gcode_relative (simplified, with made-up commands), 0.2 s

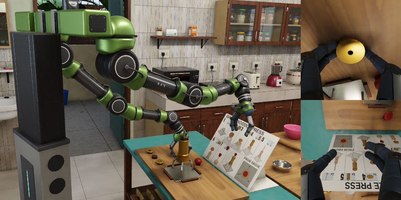R 725 -376 279, -11 4 -99, 28 96 1, 61, tips 0 -40 145, 12 39 146, -12 38 146. L 697 -22 35, 0 0 -100, 69 -73 0, 58, tips 0 38 146, 12 -37 147, -12 -37 147. Base. Camera -526 -1037 774, 67 70 -25, 73 -69 2

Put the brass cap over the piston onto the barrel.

T1 G91 G1 X0.0 Y0.0 Z0.0 A0.0 B0.0 C0.0 S61.9
T2 G91 G1 X0.0 Y0.0 Z0.0 A0.0 B0.0 C0.0 S39.4
T2 M100 (thumb) 0.0 -7.3 -1.3
T2 M100 (index) 0.0 4.1 -0.8
T2 M100 (middle) 0.0 4.3 -0.9
